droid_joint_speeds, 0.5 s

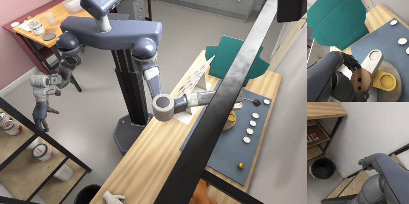R joints 78 43 -66 128 41 -97 19, 405 -282 201, 0 0 -100, 100 0 0, 96, tips 15 -12 123, 21 106 124, 4 106 125, -13 107 122, -28 104 102. L joints 33 90 87 75 -121 -74 63, 130 675 230, 1 0 -100, 98 -22 1, 50, tips 15 -13 124, 24 -78 126, 6 -78 125, -10 -43 56, -22 -42 51. Torso joints 656. Base. Camera 745 439 1021, -57 -18 -80, -22 97 -6

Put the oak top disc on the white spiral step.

[-0.01, 0.02, 0.02, 0.00, 0.01, -0.01, 0.01, 0.00, 0.000, 0.000, 0.000, 0.000, 0.000, 0.000, 0.000, 0.000, 0.000, 0.000, 0.000, 0.000, 0.000, 0.000, 0.000, 0.44, -0.02, -0.02, -0.47, -0.10, -0.61, 0.86, 0.63, 0.000, 0.000, 0.000, 0.000, 0.000, 0.000, 0.000, 0.000, 0.000, 0.000, 0.000, 0.000, 0.000, 0.000, 0.000, -0.004, 0.000, 0.000, 0.000]
